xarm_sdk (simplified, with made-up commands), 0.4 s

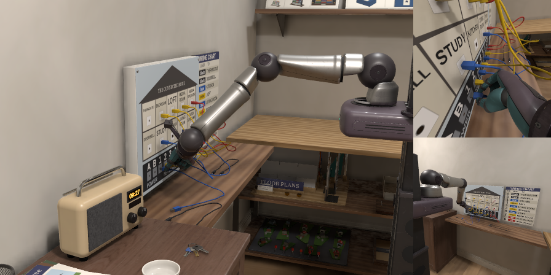R 741 97 112, 67 -6 -74, -9 -100 0, 1, tips 14 36 124, 19 60 127, 7 45 63, -11 43 56, -22 41 51. Base. Camera 81 1604 624, 31 -92 -24, -95 -32 1
arm.set_servo_cartesian([740.5, 96.6, 111.9, -179.9, -42.0, -5.3])
arm.set_gripper_position(11)
arm.move_thumb(13.7, 36.3, 124.0)
arm.move_index(18.9, 59.7, 126.6)
arm.move_middle(6.7, 45.4, 62.8)
arm.move_ring(-10.6, 43.4, 55.7)
arm.move_little(-21.8, 41.5, 50.6)
base.move(0.0, 0.0, 0.0)

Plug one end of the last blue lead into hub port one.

arm.set_servo_cartesian([745.3, 98.3, 112.0, -180.0, -41.9, -7.3])
arm.set_gripper_position(0)
arm.move_thumb(18.4, 64.1, 111.9)
arm.move_index(21.6, 28.4, 111.6)
arm.move_middle(6.7, 45.4, 62.9)
arm.move_ring(-10.8, 43.5, 55.5)
arm.move_little(-21.3, 41.5, 50.6)
base.move(0.1, 0.0, 0.0)
